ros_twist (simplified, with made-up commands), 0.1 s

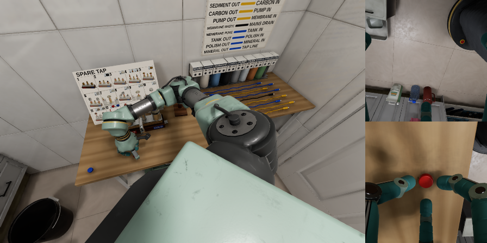R 430 -194 39, -1 0 -100, -25 97 0, 33, tips 0 -25 147, 21 12 146, -21 12 146. L 344 386 337, 0 0 -100, 0 -100 0, 142, tips 0 82 147, 71 -41 147, -71 -41 147. Base. Head -57 50. Camera 66 -63 652, 34 -54 -77, -84 -54 0

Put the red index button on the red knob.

right_twist: {linear: {x: -0.005, y: 0.001, z: -0.045}, angular: {x: 0.00, y: 0.00, z: 0.00}}
right_gripper: {position: 0.033}
right_thumb: {thumb_x: 0.000, thumb_y: 0.000, thumb_z: 0.000}
right_index: {index_x: 0.000, index_y: 0.000, index_z: 0.000}
right_middle: {middle_x: 0.000, middle_y: 0.000, middle_z: 0.000}
left_twist: {linear: {x: 0.000, y: 0.000, z: 0.000}, angular: {x: 0.00, y: 0.00, z: 0.00}}
left_gripper: {position: 0.142}
left_thumb: {thumb_x: 0.000, thumb_y: 0.000, thumb_z: 0.000}
left_index: {index_x: 0.000, index_y: 0.000, index_z: 0.000}
left_middle: {middle_x: 0.000, middle_y: 0.000, middle_z: 0.000}
cmd_vel: {linear: {x: 0.000, y: 0.000}, angular: {z: 0.00}}
head: {pan: 0.00, tilt: 0.00}
